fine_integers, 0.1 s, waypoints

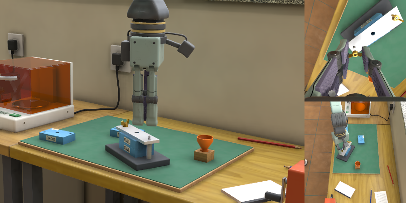R 662 -72 111, 1 0 -100, 76 65 1, 23. Camera 52 -766 346, 65 72 -22, 75 -66 3
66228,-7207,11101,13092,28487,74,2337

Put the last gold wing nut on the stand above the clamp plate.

66070,-7344,10679,13102,28484,40,1735
